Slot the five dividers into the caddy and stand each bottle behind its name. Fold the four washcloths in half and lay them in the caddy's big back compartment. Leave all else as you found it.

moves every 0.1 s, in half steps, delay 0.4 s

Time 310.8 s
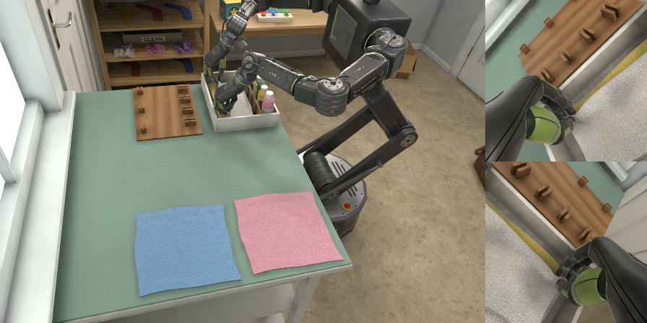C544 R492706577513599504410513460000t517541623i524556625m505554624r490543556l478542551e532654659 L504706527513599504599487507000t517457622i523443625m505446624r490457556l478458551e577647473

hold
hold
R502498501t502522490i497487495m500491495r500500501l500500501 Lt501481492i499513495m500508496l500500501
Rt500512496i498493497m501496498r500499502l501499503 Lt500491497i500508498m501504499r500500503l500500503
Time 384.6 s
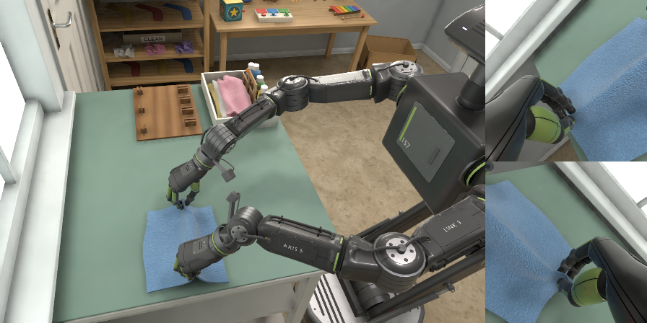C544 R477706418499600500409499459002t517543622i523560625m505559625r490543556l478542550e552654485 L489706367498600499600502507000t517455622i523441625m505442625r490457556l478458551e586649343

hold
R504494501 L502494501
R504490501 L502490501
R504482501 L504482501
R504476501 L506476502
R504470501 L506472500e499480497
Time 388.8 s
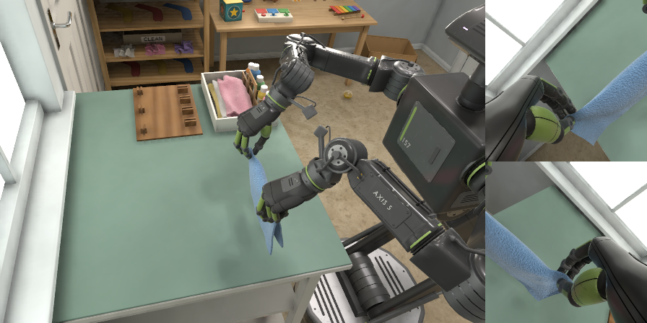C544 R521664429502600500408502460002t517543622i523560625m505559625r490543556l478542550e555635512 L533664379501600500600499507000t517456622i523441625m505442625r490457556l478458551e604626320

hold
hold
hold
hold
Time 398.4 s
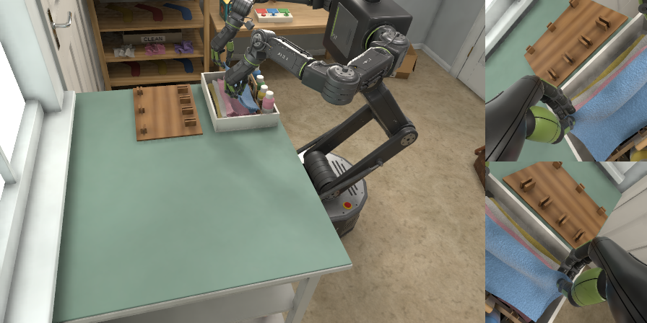C544 R499689578520598505411521460002t517543622i523560625m505559625r490543556l478542550e531647659 L512689529520598505598480506000t517456622i523441625m505443624r490457556l478458551e579637472

R488514498 L486514497
R489514496 L487512495
R491512497 L489512496
R491510497 L490512498
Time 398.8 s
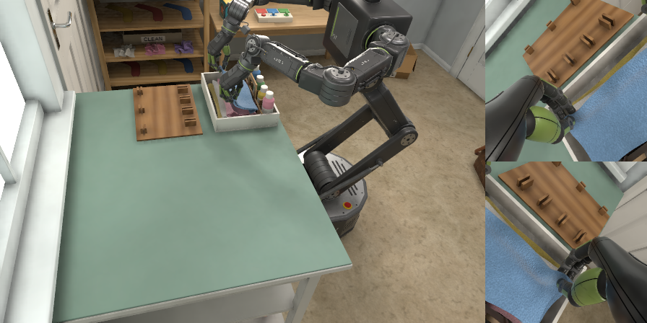C544 R496692577520598505411520460002t517543622i523560625m505559625r490543556l478542550e531648658 L509692528520598505598480506000t517456622i523441625m505443624r490457556l478458551e578639473

R490510498e498496495 L492510499
R492510499e498498495 L492510497e493500508
R492508499 L492510497
R494506498 L492504499
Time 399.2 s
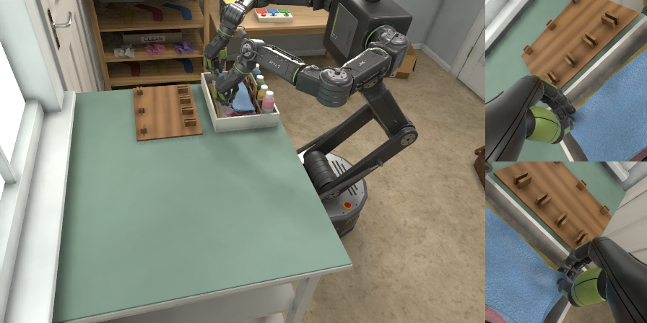C544 R493696577520598505411520460002t517543622i523560625m505559625r490543556l478542550e531649657 L505696527520598505598480506000t517456622i523441625m505443624r490457556l478458551e577641474

R496504499 L496504499
R498502499 L498502499
hold
hold
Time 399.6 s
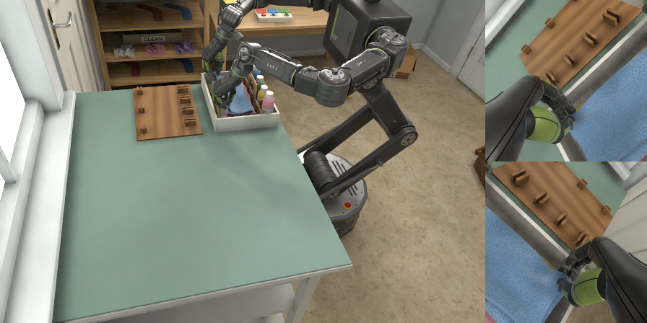C544 R491698576520598505411520460002t517543622i523560625m505559625r490543556l478542550e531650656 L503698527520598505598480506000t517456622i523441625m505443624r490457556l478458551e576641475

hold
hold
R502500501
R502500501501500498500 L502500501499500497500
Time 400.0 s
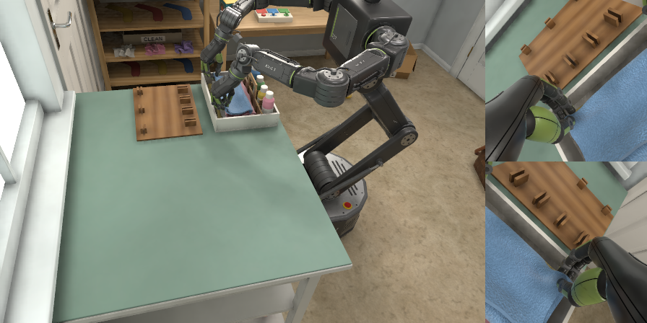C544 R490699576520598505411520460002t517543622i523560625m505559625r490543556l478542550e531650655 L502699526520598505598480506000t517456622i523441625m505443624r490457556l478458551e576642476

R504502501501500496500 L502502501499500496500
R504504501499500496500t501520491m500488495 L502504501501500496500t501482491i498513495m500510495
R502504501t501517492i499489496m500490495 L504504501501500496500t501486494i498511496m501508496
R502502501501500498500t501516493m500490496 L504502501t500488495i499510497m501507497
Rt500511496i499492498m500492497r500499502l500499501 Lt500493497i499508498m500505498r500501502l500501501
R502498501t499500500i499497499m501498499r500498506l501499503 Lt498503500i500502499m500500499r500501503l501501503
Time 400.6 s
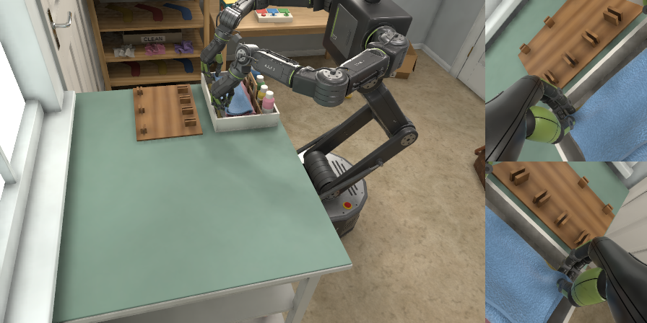C544 R490700576522597506411522460002t517543622i523560625m505559625r490543556l478542550e530651655 L502700526522597505597478506000t517456622i523441625m505443624r490457556l478458551e575642476

Rt498492502i500501500m501501500r500497507l501498507 Lt498509502i500499500m500497501r500502508l501502507
R502496501t498491502m501502500r500498507l501498505 Lt498510502i500498500r500501505l501501505
Rt498492501l500499503 Lt498510502i500497500m500497501
Rt499493500i500503500m500503500l500500502 L502496501i500496500m500496500r500500502l500500502
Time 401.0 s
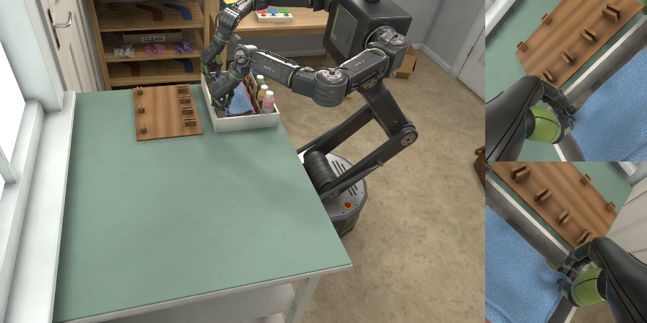C544 R490701576523597506411523460002t517542623i524559625m506559625r490543556l478542551e530651655 L502701526523597505597476506000t517457623i524441626m506443625r490457556l478458551e575642477

Rt499497500r500500502l500500502 Lt500503500
R502496501t500499500 Lm500498500r500500502l500500502
Rl500500502 L502496501r500500502
Rt500498500i500503500m500503500 Lt500502500i500498500m500498500r500501501
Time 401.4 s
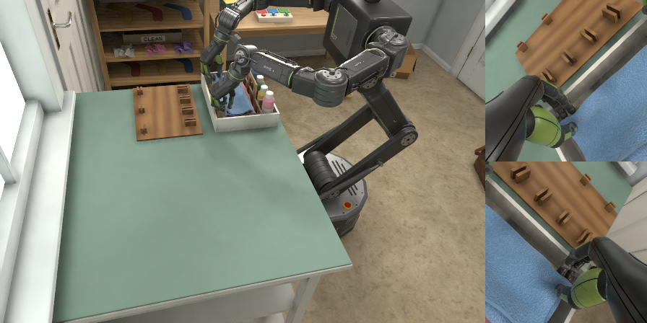C544 R490701576523597506411524460012t515533625i524560625m507560625r490540564l479539557e530651655 L502701526523597505597476506012t515467624i524440625m506440626r490459563l479460557e575642477

R502496501 L502496501r500501501l501501501
Rt500496500i500504500m500505500 L502496501t500505500i500496500m500496500
R500494500 L500494500
R500494500t500496500i500503500m500503500 L500494500t500504500i500496500m500496500
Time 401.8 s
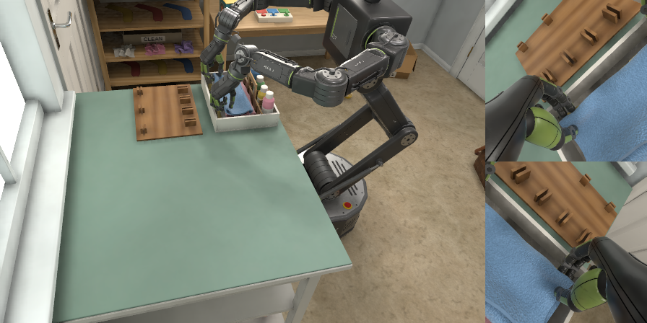C544 R490700576523597506411523460018t515530624i524563625m507563625r490540566l478539559e530651655 L502700526523597505597476506018t515470624i524437625m506437625r490459566l478460559e575642477

R500490500 L500490500
R500486500t500497500i500503500m500502500 L500486500t500503500i500497500m500497500
R498482499499500502500 L498482499499500502500
R497478501t500498500i500503500m500503500 L498478499t500503500i500498500m500498500
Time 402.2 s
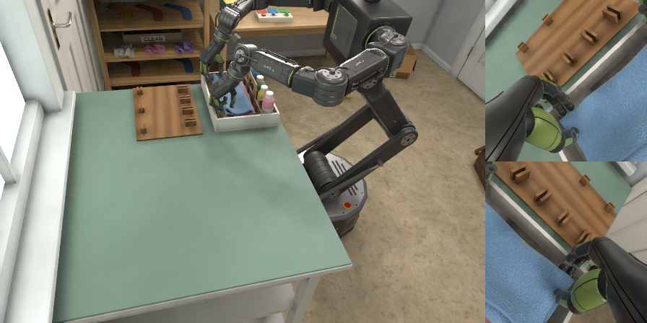C544 R490700576523597506411523460027t515526624i524567625m507568625r490540566l478539560e530650654 L502700526523597505597476506027t515474624i524432625m506432625r490460566l479461560e575642477

R497478501499500502500 L498476499499500502500
R496478501499500502500t500497500i500502500m500503500 L497478501499500502500t500502500i500498500m500497500
R496478499499500502500 L496478501499500502500i500498500m500498500
R498476499499500504500t501495500i500504500m500504500 L496476499499500504500t501505500i500495500m500495500
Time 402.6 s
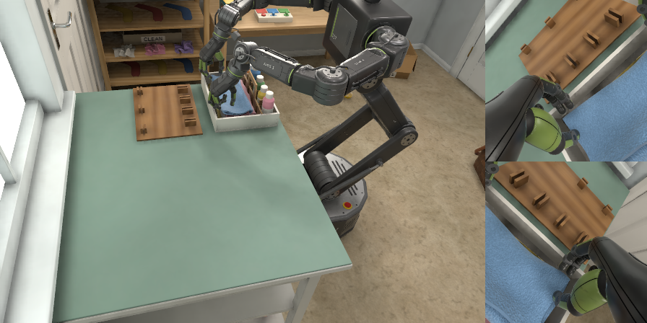C544 R489697576522597505411523460032t515523624i524571625m507570625r490540566l478539560e530649654 L501697526523597505597477506033t515477624i524430625m506429625r490460566l479461560e575640477

R497474501501500504500i500504500 L499474496501500504500
R498470506500500506500t500495500i500505500m500505500 L502470494500500506500t500505500i500495500m500495500
R499466508497500508500t500495500i500505500m500505500 L503466492497500508500t500505500i500496500m500496500
R500464513497500508500t500495500i500505500m500505500 L506464489497500508500t500505500i500495500m500496500
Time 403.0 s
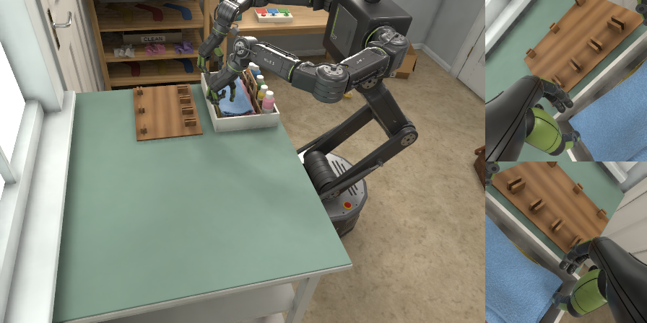C544 R488693575521598505411521460037t514521624i524572625m507573625r490540566l478539560e530648654 L500693526521598505597478507037t514479624i524427625m506427625r490460566l479461560e574639477

R499464515499500508500t500494500i500505500m500505500 L507464488497500508500t500505500i500495500m500495500
R499464515498500510500t500495500i500505500m500504500 L505464487498500510500t500504500i500495500m500496500
R500464513497500509500t500494500i500506500m500506500 L504464489498500510500t500506500i500494500m500494500
R499462515497500508500e505482517 L507464488497500508500e515480488
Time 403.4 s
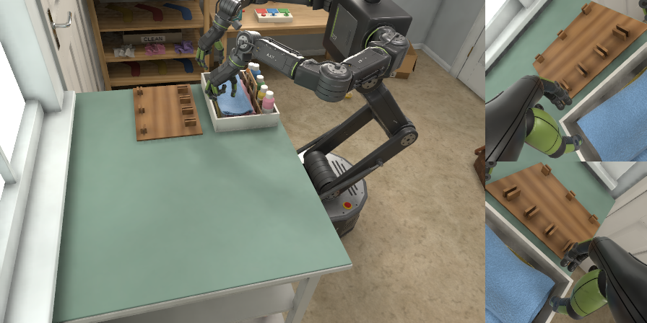C544 R487687577516599504410517460049t515515624i524579625m507579625r490540566l478539560e530645656 L500686524516599504598483507049t515485624i524422625m506421626r490460566l479461560e576637476

R499464519497500508500t500495500i500505500m500505500e505478521 L509464486497500508500t500506500i500495500m500495500
R503468522497500508500t500495500i500504500m500505500e507486522 L513466481497500508500t500505500i500496500m500495500e507494494
R505470527500500506500t500495500i500504500 L518470479498500506500t500505500i500496500m500495500e521492482
R506470530501500504500t500495500i500505500m499505500 L520470475501500504500t500505500i500495500m500495500e527486480
